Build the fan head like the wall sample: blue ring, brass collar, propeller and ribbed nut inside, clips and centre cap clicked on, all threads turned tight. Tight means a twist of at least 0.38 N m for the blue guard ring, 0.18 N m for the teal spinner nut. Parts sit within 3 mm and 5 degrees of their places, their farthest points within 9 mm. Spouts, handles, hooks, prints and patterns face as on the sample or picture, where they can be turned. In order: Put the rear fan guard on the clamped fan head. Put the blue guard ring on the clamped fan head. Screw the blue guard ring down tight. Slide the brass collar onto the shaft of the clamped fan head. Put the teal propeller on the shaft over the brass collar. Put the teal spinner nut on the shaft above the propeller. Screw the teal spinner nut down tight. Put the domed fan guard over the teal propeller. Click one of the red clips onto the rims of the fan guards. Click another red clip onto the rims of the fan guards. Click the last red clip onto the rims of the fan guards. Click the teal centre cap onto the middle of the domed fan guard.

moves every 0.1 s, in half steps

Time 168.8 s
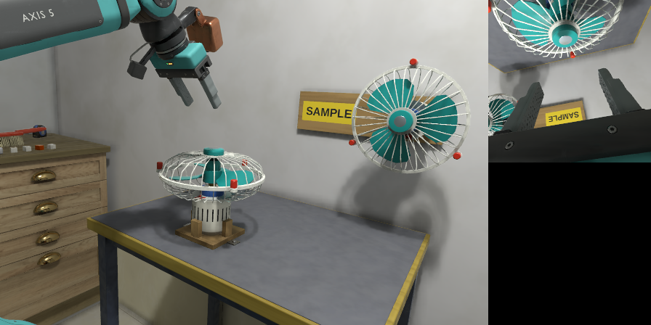C512 R478507428537577552419500558070

hold
hold
hold
hold
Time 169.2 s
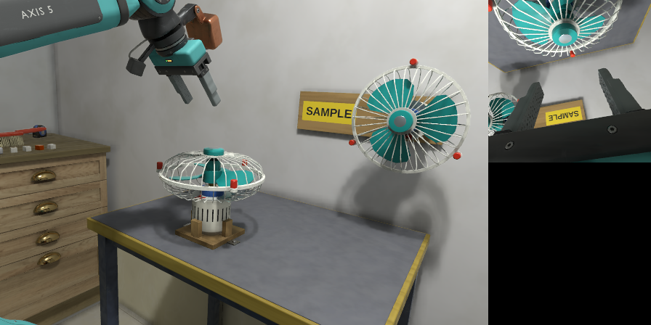C512 R478506427537577552419500558070

hold
hold
hold
hold
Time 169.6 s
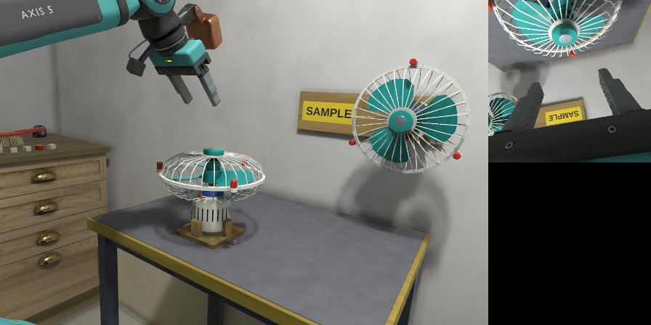C512 R478506427537577552419500558070

done
